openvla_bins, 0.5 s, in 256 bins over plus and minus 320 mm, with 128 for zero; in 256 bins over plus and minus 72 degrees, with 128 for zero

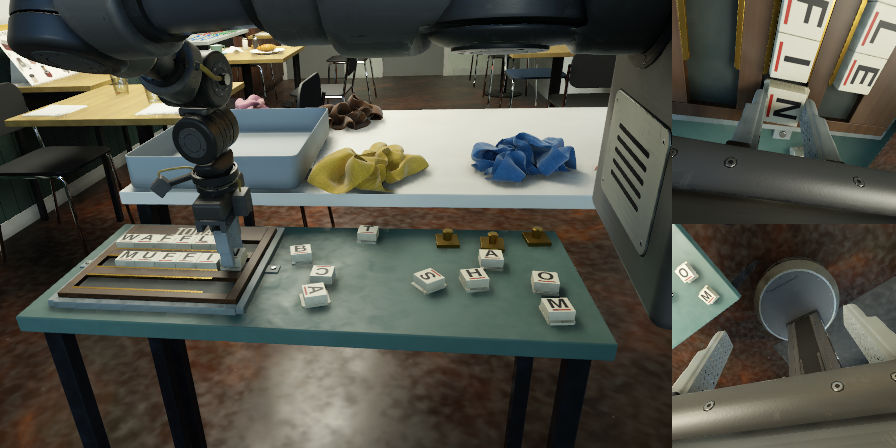R 497 -140 498, 5 91 42, 87 17 -46, 110. L -171 46 853, 7 85 53, 13 -53 84, 33. Base. Camera 437, -5 -91 -42

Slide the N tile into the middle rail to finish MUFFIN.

128 128 128 128 128 128 255 128 131 129 119 128 129 2 128 128 128
